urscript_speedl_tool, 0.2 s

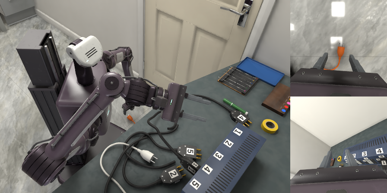R 181 546 454, 97 21 -15, -25 66 -71, 42. L -122 1487 1228, -12 98 13, 74 0 67, 66. Camera 1609, 1 73 68, 100 -1 0

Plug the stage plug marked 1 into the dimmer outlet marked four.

speedl(in_tool([0.000, 0.001, 0.002, 0.00, 0.00, 0.00]), a=5) # right
rq_move(159) # right
speedl(in_tool([-0.045, 0.028, 0.139, -0.02, 0.47, 0.11]), a=5) # left
rq_move(101) # left
